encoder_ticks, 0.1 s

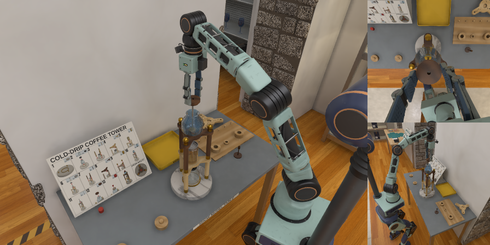R joints -31 24 -59 57 21 109 -15, 492 -34 1290, -1 0 -100, -7 -100 0, 56. Torso joints 331. Base. Camera 62 721 1846, 42 -66 -62, -85 -53 -1
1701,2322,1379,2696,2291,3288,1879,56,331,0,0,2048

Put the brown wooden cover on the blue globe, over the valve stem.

1695,2319,1378,2707,2288,3280,1880,47,331,0,0,2048
